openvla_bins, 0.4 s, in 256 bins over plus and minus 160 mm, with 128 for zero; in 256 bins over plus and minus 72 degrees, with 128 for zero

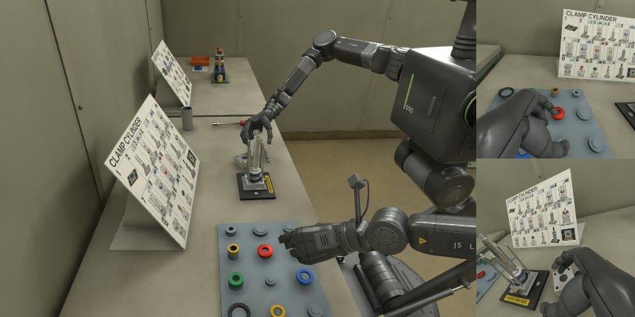R 74 -63 1110, 6 90 -44, -100 2 -8, 60, tips 15 9 124, 24 84 125, 6 84 125, -10 40 66, -22 39 59. L 135 187 729, -20 29 94, 96 -13 25, 31, tips 15 -15 124, 15 -78 126, 6 -43 74, -10 -40 66, -22 -39 59. Base. Camera 614, 2 -85 -53

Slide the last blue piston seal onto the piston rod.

128 128 128 128 128 128 158 128 128 128 128 128 128 128 128 128 128 128 128 128 128 128 142 169 103 128 128 128 87 128 128 128 128 128 128 128 128 128 128 128 128 128 128 128 128 128 128
